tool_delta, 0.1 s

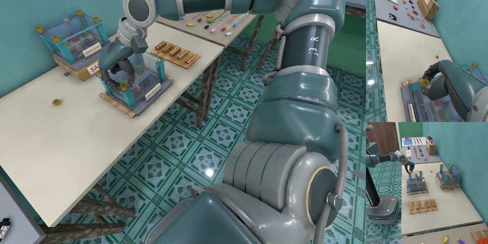R -185 335 355, 0 100 0, -98 0 -18, 18, tips 14 29 124, 24 62 125, 6 63 124, -10 42 56, -22 42 51. Base. Head -41 57. Camera 455, 0 84 55, 100 0 0

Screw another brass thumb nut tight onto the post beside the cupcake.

R499501500500500537485t502510498i499496499m500498500r500501500l501499501 B500500500
